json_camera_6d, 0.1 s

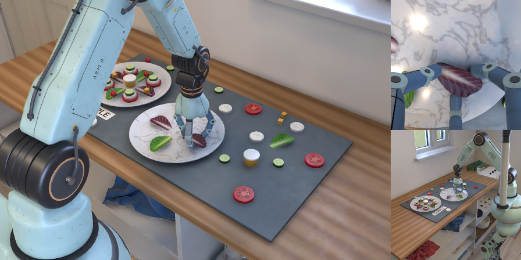R -7 17 1245, 2 78 63, 76 40 -52, 46, tips 0 -31 147, 27 15 146, -27 15 146. Base. Camera 829, -2 -78 -63
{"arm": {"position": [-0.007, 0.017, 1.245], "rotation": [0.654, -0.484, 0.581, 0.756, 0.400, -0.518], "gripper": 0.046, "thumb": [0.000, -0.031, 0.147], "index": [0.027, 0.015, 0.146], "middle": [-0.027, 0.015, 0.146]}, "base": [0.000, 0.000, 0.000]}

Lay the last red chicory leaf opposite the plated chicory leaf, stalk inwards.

{"arm": {"position": [-0.007, 0.017, 1.245], "rotation": [0.654, -0.484, 0.582, 0.756, 0.400, -0.518], "gripper": 0.050, "thumb": [0.000, -0.040, 0.146], "index": [0.027, 0.020, 0.144], "middle": [-0.027, 0.019, 0.144]}, "base": [0.000, 0.000, 0.000]}
